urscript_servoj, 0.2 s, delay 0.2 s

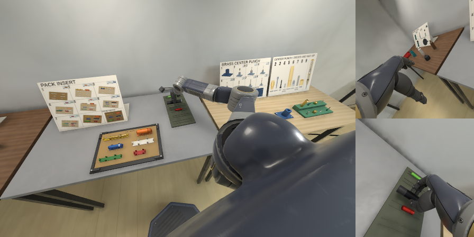R joints 60 79 -95 67 56 -52 45, 613 -455 80, 1 0 -100, 90 -44 0, 17, tips 15 31 124, 23 63 125, 6 63 125, -10 41 57, -22 41 52. L joints 20 36 13 118 -1 -94 -8, 484 425 255, 33 18 -93, -82 -43 -37, 96, tips 15 12 123, 21 -106 124, 4 -106 125, -13 -107 122, -28 -104 102. Torso joints 626. Base. Head -40 48. Camera 94 -52 626, 51 -43 -74, -64 -77 0
servoj([1.0507, 1.3808, -1.6585, 1.1642, 0.9853, -0.9002, 0.7804]) # right
rq_move(209) # right
set_thumb([0.015, 0.031, 0.124]) # right
set_index([0.023, 0.063, 0.125]) # right
set_middle([0.006, 0.063, 0.125]) # right
set_ring([-0.010, 0.041, 0.057]) # right
set_little([-0.022, 0.041, 0.052]) # right
servoj([0.3496, 0.6198, 0.2354, 2.0629, -0.0250, -1.6411, -0.1479]) # left
rq_move(0) # left
set_thumb([0.015, 0.012, 0.123]) # left
set_index([0.021, -0.106, 0.124]) # left
set_middle([0.004, -0.106, 0.125]) # left
set_ring([-0.013, -0.107, 0.122]) # left
set_little([-0.028, -0.104, 0.102]) # left
set_torso([0.626])
set_base([0.000, 0.000, 0.0000])
set_head([-0.6974, 0.8369])

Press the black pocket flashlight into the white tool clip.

servoj([1.0375, 1.3927, -1.7072, 1.4840, 0.8221, -1.0731, 1.1236]) # right
rq_move(249) # right
set_thumb([0.018, 0.061, 0.110]) # right
set_index([0.021, 0.049, 0.119]) # right
set_middle([0.005, 0.047, 0.117]) # right
set_ring([-0.010, 0.042, 0.056]) # right
set_little([-0.022, 0.042, 0.051]) # right
servoj([0.3495, 0.6196, 0.2355, 2.0620, -0.0249, -1.6400, -0.1478]) # left
set_base([0.000, 0.000, 0.0001])
